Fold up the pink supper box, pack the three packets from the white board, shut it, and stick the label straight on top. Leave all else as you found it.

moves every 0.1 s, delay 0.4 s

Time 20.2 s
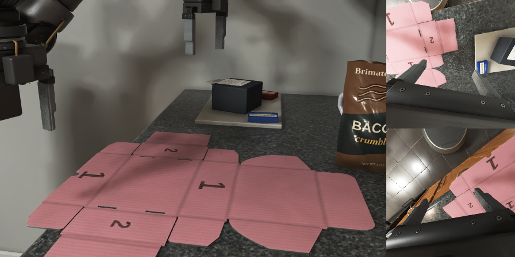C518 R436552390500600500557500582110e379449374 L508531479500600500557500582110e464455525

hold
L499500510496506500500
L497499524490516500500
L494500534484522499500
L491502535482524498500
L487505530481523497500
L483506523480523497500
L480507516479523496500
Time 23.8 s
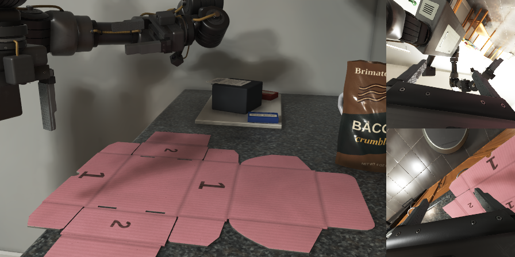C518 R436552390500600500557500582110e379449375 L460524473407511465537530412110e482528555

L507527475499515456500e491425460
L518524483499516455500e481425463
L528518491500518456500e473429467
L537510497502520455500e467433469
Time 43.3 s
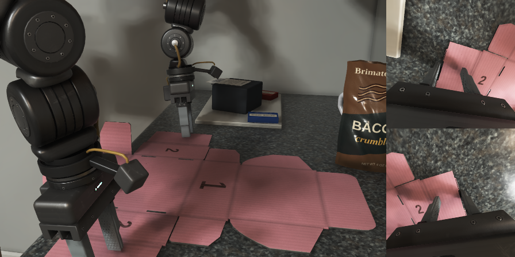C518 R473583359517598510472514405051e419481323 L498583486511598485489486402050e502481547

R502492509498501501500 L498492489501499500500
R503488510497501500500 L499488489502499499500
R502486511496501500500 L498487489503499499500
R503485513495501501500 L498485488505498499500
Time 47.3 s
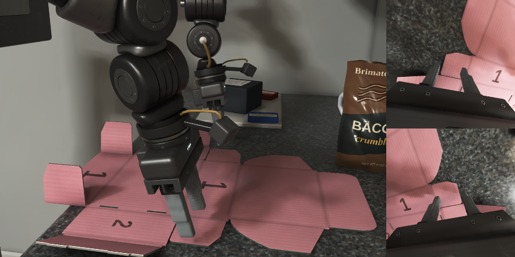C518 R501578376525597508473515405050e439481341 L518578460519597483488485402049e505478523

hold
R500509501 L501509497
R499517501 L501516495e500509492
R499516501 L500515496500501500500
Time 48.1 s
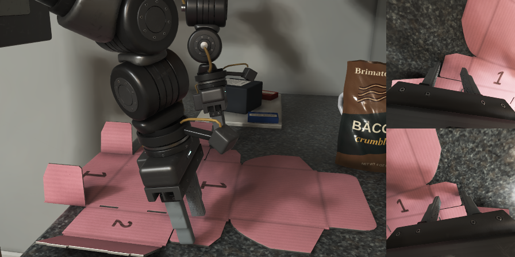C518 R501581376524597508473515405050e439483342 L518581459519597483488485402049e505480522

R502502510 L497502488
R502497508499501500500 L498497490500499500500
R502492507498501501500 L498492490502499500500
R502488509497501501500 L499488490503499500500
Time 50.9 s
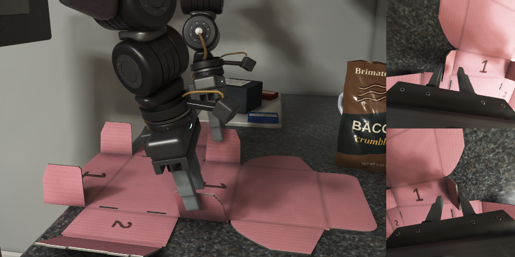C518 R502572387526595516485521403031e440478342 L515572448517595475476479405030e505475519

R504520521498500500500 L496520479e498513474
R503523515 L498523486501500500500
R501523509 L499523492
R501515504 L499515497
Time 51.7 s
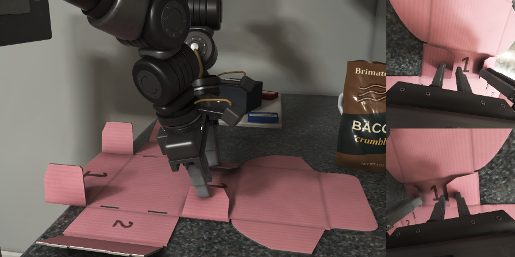C518 R506580405527594523487527405026e447486353 L511580430515594469474473407026e503483505

R477461483497505505540 L502462525504488504540
R464466486498510508540 L502467526502480506540
R453473492500516509534e485476483 L503475524501474508540e500482516
R444483505502525509500e487484486 L503485516500468509528e500490507
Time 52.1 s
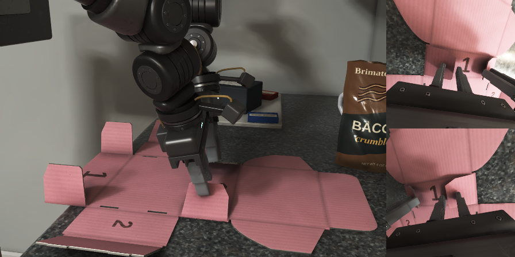C518 R506575402526594520486525404026e446482351 L512575432516594471475475406026e504479506

R439491519504533508500e493493492 L502492506500464509500e499496496
R435495527505539507500e500498500 L501497499499461508500
R437497530506540506500e507498510 L500499496498460507500
R444499536505539505500e518495525 L499500496498461507500
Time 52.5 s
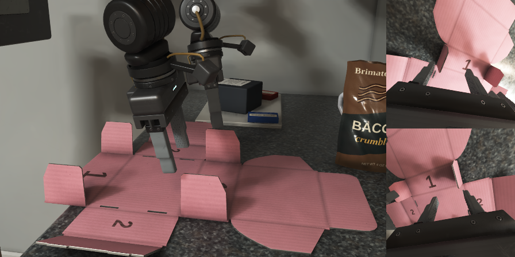C518 R492561397520597515470520407067e441470345 L513562442515596478503477403080e504469513

R453502541505538504500 L500501496499463507500
R466507548504539501500 L500507494500465506500
R478511555503539499500e538486595 L499514491501467505500
R489518552501535498500e531490600 L498523487503472504500
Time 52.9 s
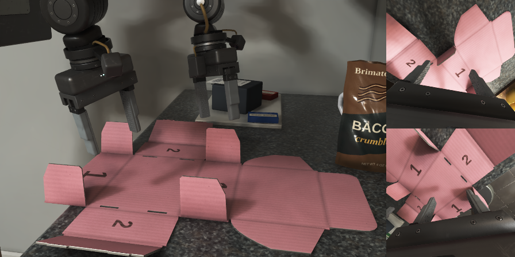C518 R466558407518598512426522436074e440468344 L514559443514598484556479420094e504469511

R498525543500530497500e519507588 L497530485504477504500
R504533530499522497500 L497535487504485504500
R510538516497515498500 L498536490503493504500
R509529507497508499500 L499526494502498503500
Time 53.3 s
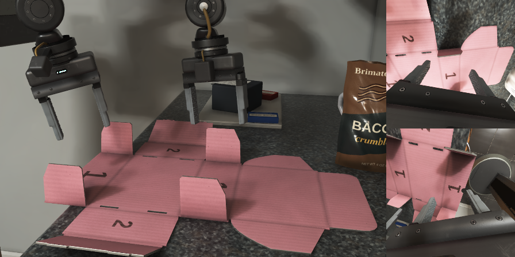C518 R451560426522597507404523485074e454465371 L513562440512599491590486458094e503474504

R505513502 L500511499
R501502501500500499500 L500501501
hold
hold
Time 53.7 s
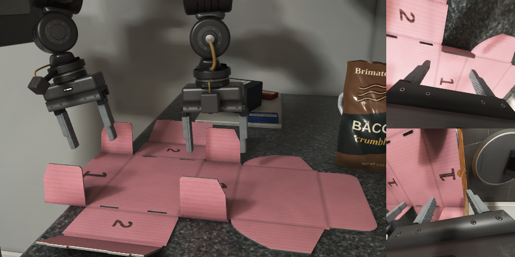C518 R453573440527596496405527518074e460473399 L512576435507600498598493480094e500484492

hold
hold
L501500500
hold
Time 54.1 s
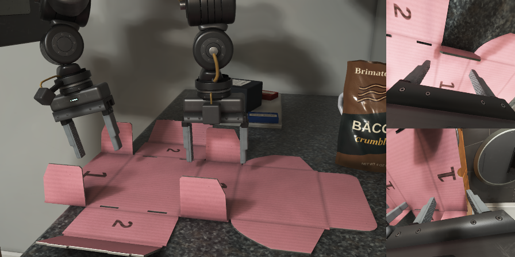C518 R454577441527596494406528520074e460476401 L512579435505600499598494480094e499486491

hold
L500500499
hold
hold
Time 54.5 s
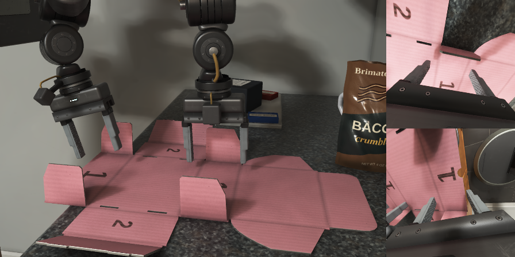C518 R454577440527596495406528519074e460476401 L513579435505600499598494480094e499486491

R500509501 L499510502500500502500
R501518501 L499519503
R503519501 L500519502500500502500
R504514499 L500511500
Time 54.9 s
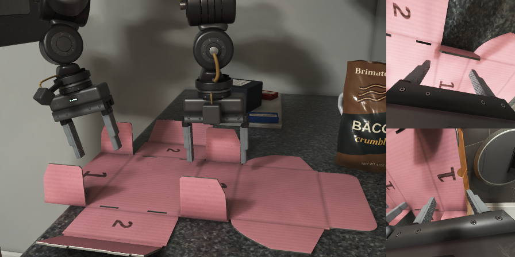C518 R454577441527596495406528519074e460476401 L513579435506600499598494480094e499486490

R506507498 L500510500
R508500498
R508493499
R506489499500500501488
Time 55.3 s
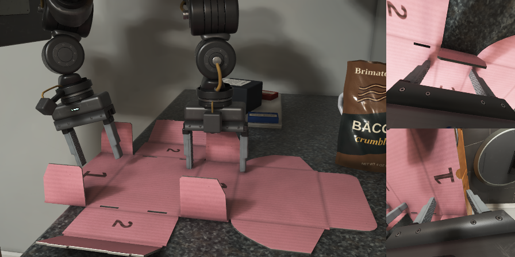C518 R455582441527596494406528519074e460481401 L512583435503600499598497480094e499490490

R506487499501500503500
R506487499502500505476
R506487499504500505500
R510487498507499504500
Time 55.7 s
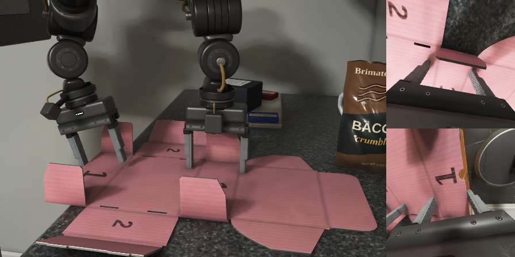C518 R456583440527596495406527519075e460482399 L512584435501600499598499480094e499490490

R516486497510499501500
R521485496511499499486e493491460
R523488495512498499500
R521494496513498502483
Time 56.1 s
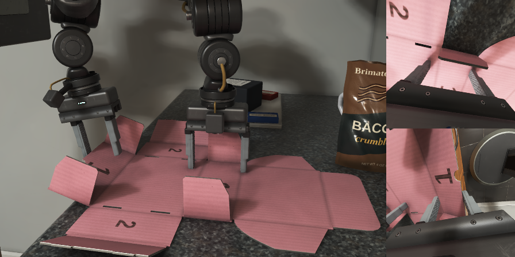C518 R456578440520598497404520519052e460478394 L513583435502600499598498480093e499490490

R516500496513499505500
R512504496512500507489
R508507498509500507500
R505508499507500505500
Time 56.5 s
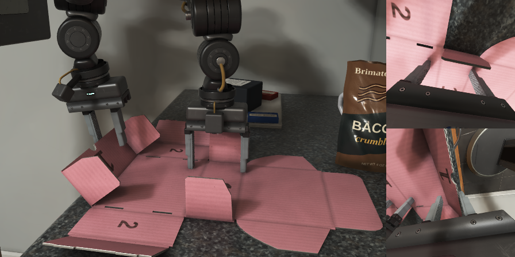C518 R462572440517598513403515520039e457475377 L513583435502600499598498480093e499490490

R502506500
R500504499
hold
hold
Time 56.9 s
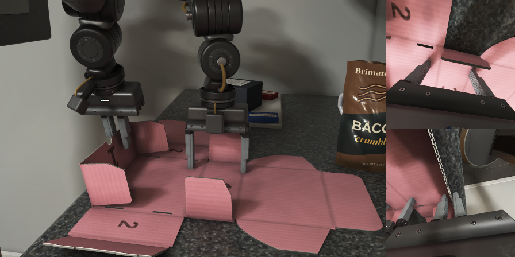C518 R466573438508595529402503520015e452481363 L513583435501600499598499480093e499490490

hold
R501501499500500500486
hold
hold
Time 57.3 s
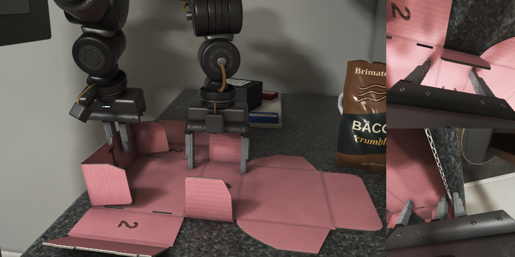C518 R466574439507595532402500520014e451483361 L513583435501600499598499480093e499490490

R500502500
hold
hold
hold
R498503501
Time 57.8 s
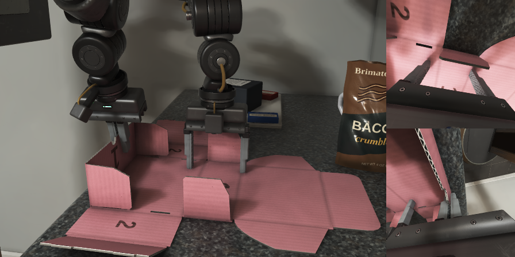C518 R467574438508595532402502520003e451483361 L512584435501600499598499480094e499490489

R498505501
R498508501
R498510500
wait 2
L502498504
L504488509
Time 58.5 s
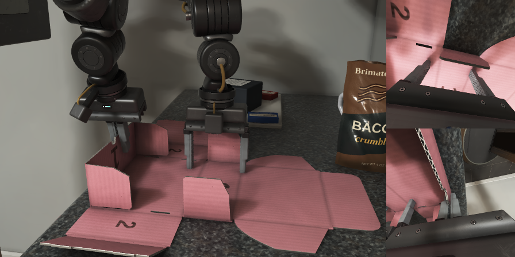C518 R467574438509595531402502520003e451483361 L512584435501600499598499480093e499490489

L506484515
L506487519
L506492521e506488522
L505494520e505490521
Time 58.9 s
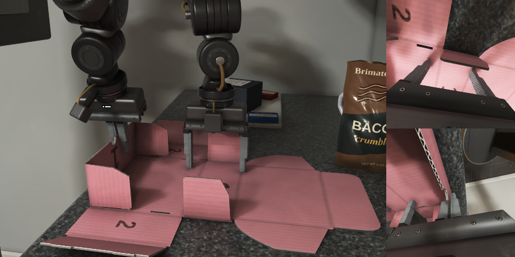C518 R467574438508595532402502520003e451483361 L512583436501600500598499480094e499490490

L499497514
L493498507
L490493502501501502500e500492502
L489488501501501504500e500483499
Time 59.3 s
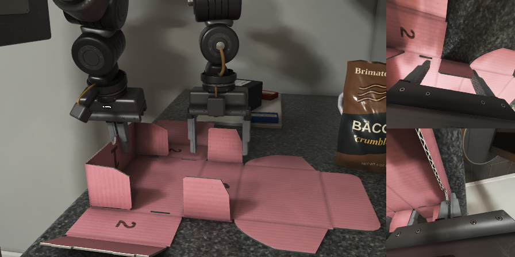C518 R467574438509594532402502520003e451483361 L515577445503600499598497480094e502485499

L487485502e500482501
L485486503
L482487504
R500510500 L480490504501500503494e500489503
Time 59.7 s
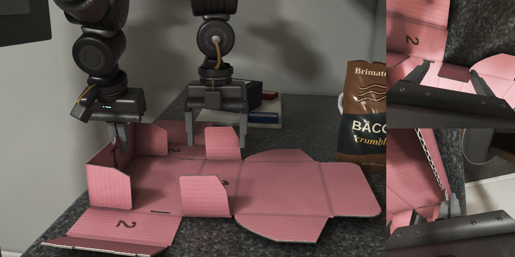C518 R467574438507594532402501520003e451483361 L513575447503600499598497480095e503483503

L478492504e500489503
L478494504501500503491
L478498505
L480501505501501503494e500497501
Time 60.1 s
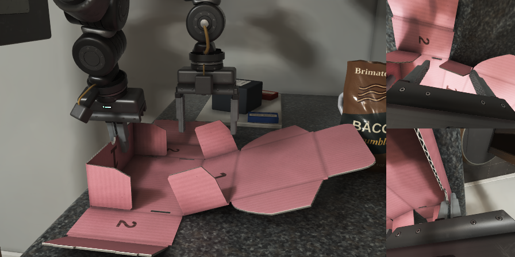C518 R466574438507594532402501519003e451483361 L507568449502600499598498480095e503476505

L481504505e500495501
L482506504501500503497
L484508504
L487509503
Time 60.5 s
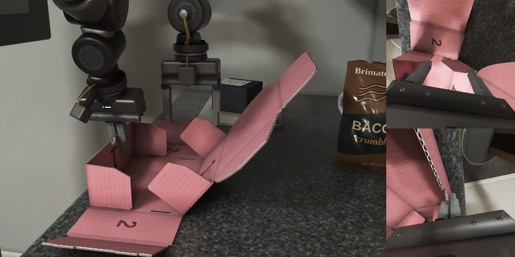C518 R466574438507594532402501519003e451483361 L500564450502600499598498480082e503472506

L489509503
R500510500500501502516 L491509502
R500506499
R499500497 L499507501
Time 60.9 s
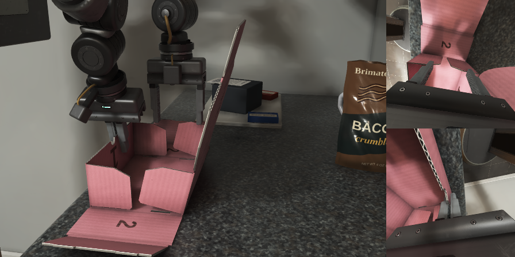C518 R466574438508594532402501519003e451484361 L493564452502600499598498480079e503470506

R499486493
R499470487e493473486
R498466480499497500500e490468483
R497470473496492499500e488468482
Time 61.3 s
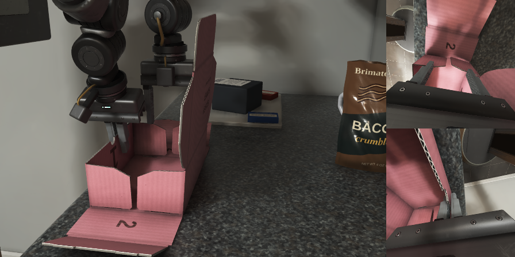C518 R466575438507595532402501519012e451484361 L490565452501600499598499480079e503471506

R498478460493481497500e485469480
R499486447489471495500e483471480
R500492438487465494500e482473481
R501496435486462494481
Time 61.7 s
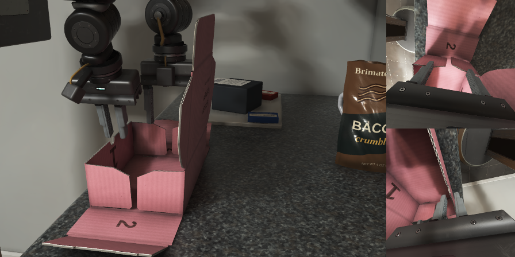C518 R465563432506595531401501517019e448475356 L490565452500600499598499480079e503471506

R502498433485460495500
R503501432486458496500
R505503432487457498500e482488484
R507506431487456499500e483491485
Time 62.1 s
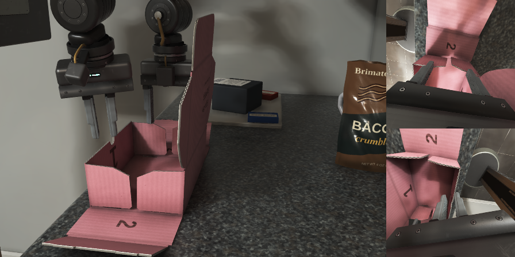C518 R464557409503598518404508475019e441463348 L490565452500600499598500480079e503471506

R509507432488456500500e484503483
R509507436488458501500e484508481
R505506459492472501500
hold
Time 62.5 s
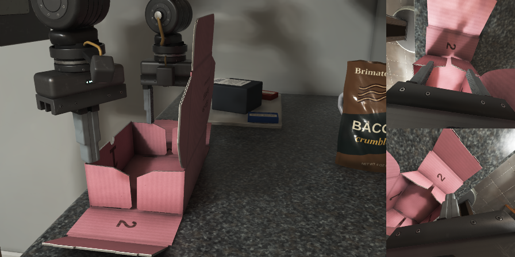C518 R465558381503600500436502423000e433457340 L490565452500600499598500480079e503471506

R502501499 L500507500500500501500
hold
hold
hold
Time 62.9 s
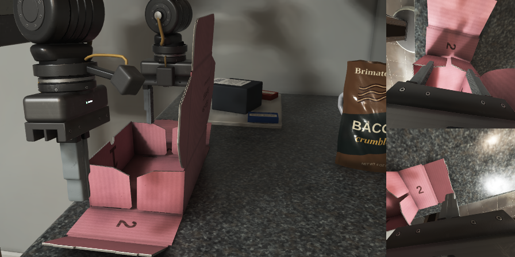C518 R466560359505599489479490403000e426458333 L490565452500600500598500480079e503471507

hold
R502501501
hold
hold
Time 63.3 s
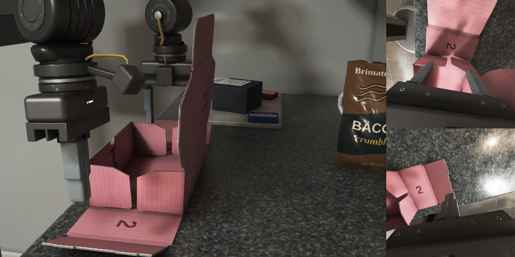C518 R467560360505599488479490403000e427458333 L490565452500600499598499480079e503471506

hold
R501518488503499499500e491523486
R501536478505498498500e483538476
R499544475506499498500 L500507500
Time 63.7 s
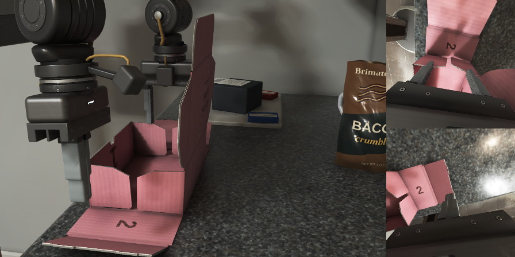C518 R467560360505599488479490403000e427458333 L490565452500600499598499480079e503471506

R500539482506499498500e484533483
R500534492505499498500e488535488
R501528501504499499500
R503512511505499498500
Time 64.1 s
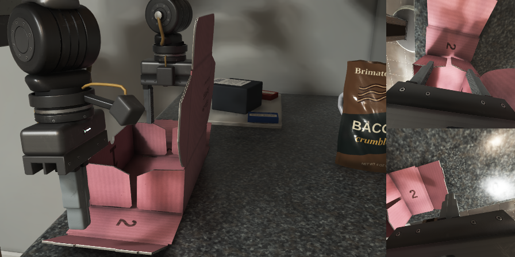C518 R467569354506600493481494402000e423466328 L490565452500600499598499480079e503471507

R505497522507499497500
R506486531508500497500
R507482536509499497500
R508485538511498497500
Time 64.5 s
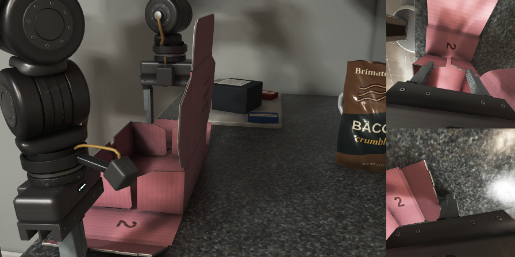C518 R467582352508600500482502402000e419479323 L490565452500600499598499480079e503471507

R509488535513498497517
R506488525512499498500
R505486517510499498536
R505482516508499498500
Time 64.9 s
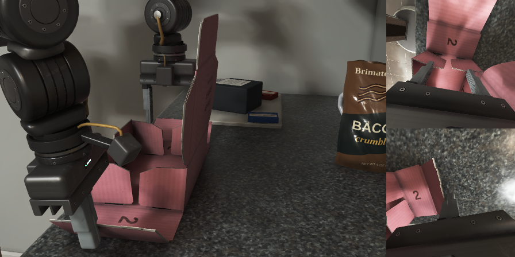C518 R469576364514598512483514402000e418479322 L489565452500600499598500480079e503471507

R505480518506499499529e499490499
R506481523505499499500e505490504
R507485527505499499519
R508491531505500499500
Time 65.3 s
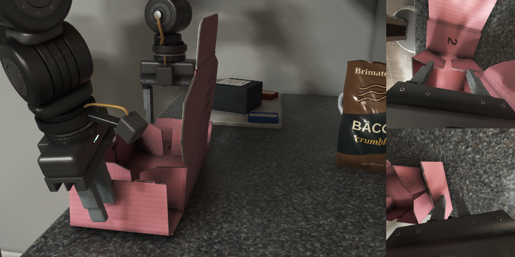C518 R471570373517595527486530406032e415479321 L489565452500600499598500480079e503471507

R508495533504500500506
R507500531503499499500
R507505528503499498500
R506508523501500498500
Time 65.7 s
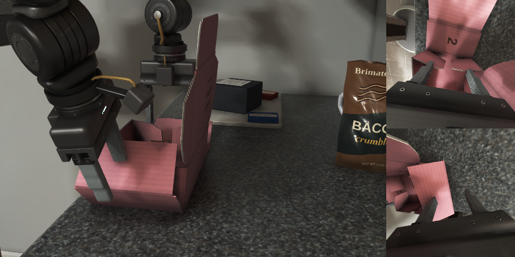C518 R473562383518592534487537408069e416476321 L489565452500600499598499480079e503471507

R506509519498501499490
R505511513493501499500
R506513508490501498483
R506514504489502496500
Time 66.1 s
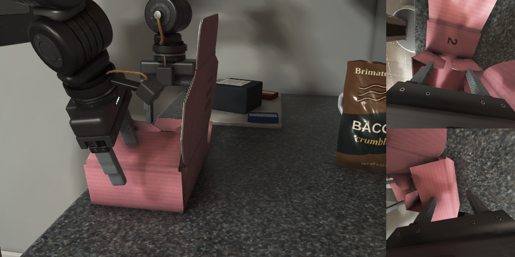C518 R476563395520590539489541410073e422478325 L489565452500600499598499480079e503471506

R506514500490502495492e515500515
R506514497491502494500e512501512
R507513495490502494490 L501508501501500501497
R507513493489503494500
